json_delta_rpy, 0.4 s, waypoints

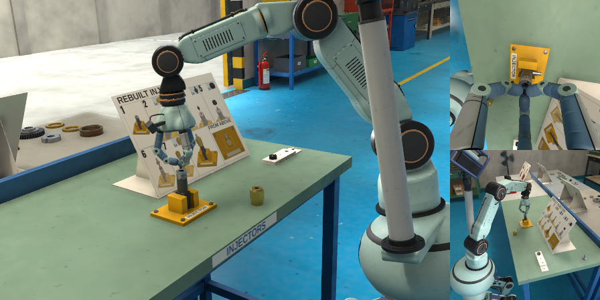R 380 350 976, -8 2 -100, 91 -41 -8, 7, tips 0 -12 133, 9 5 132, -10 5 132. Base. Camera -399 1185 1382, 58 -75 -31, -80 -60 -4

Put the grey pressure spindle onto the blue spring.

{"arm": {"position": {"x": 0.3, "y": 0.0, "z": -12.1}, "rotation": {"roll": 0.4, "pitch": 0.9, "yaw": -0.1}, "grip": 0.00, "thumb": {"thumb_x": 0.0, "thumb_y": 3.0, "thumb_z": -2.1}, "index": {"index_x": -2.0, "index_y": -2.0, "index_z": -1.0}, "middle": {"middle_x": 3.4, "middle_y": -2.2, "middle_z": -2.2}}}
